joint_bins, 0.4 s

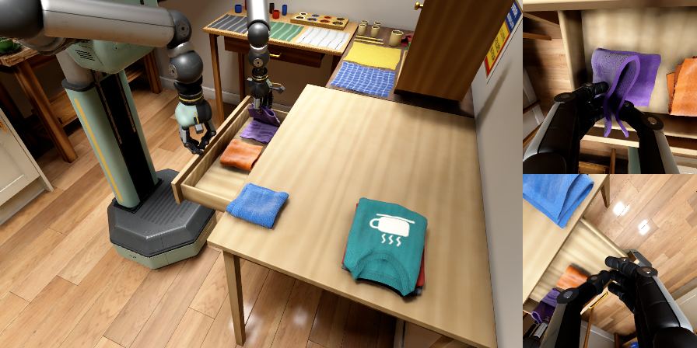R joints 124 42 -125 116 -69 17 -66, 482 -234 942, -1 0 -100, -71 -71 0, 0, tips 0 -8 144, 23 3 146, 0 6 148, -23 2 146. L joints 100 32 -123 106 -68 -2 -112, 487 216 793, 0 13 -99, -7 -99 -13, 4, tips 0 10 145, 23 -11 146, 0 -11 147, -23 -11 146. Torso joints 685. Base. Camera 905 -811 1508, -27 66 -70, 92 38 1

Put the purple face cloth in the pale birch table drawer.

128 128 128 128 128 128 128 0 128 128 128 128 128 128 128 128 128 128 128 128 118 103 127 115 121 124 142 0 128 128 128 128 128 128 128 128 128 128 128 128 128 128 128 128
